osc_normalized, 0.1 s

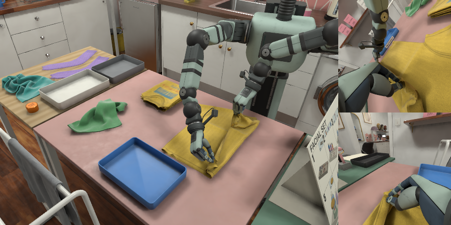R 685 -149 845, 17 74 -65, 97 -23 -1, 0, tips 12 30 104, 14 42 104, 6 38 53, -8 36 46. L 411 -105 880, 0 -1 -100, -88 47 0, 0, tips 12 -33 103, 14 -45 104, 6 -38 53, -8 -36 47. Base. Camera 1346 -63 1534, -75 -28 -59, -35 94 0

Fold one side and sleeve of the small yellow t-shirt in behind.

[0.002, 0.011, -0.003, 0.019, -0.007, 0.000, 1.00, 0.000, 0.000, 0.000, 0.000, 0.000, 0.000, 0.000, 0.000, 0.000, 0.000, 0.000, 0.000, -0.006, -0.006, -0.018, 0.000, 0.001, -0.007, 1.00, 0.000, 0.000, 0.000, 0.000, 0.000, 0.000, 0.000, 0.000, 0.000, 0.000, 0.000, 0.000, 0.000, 0.000, 0.000]
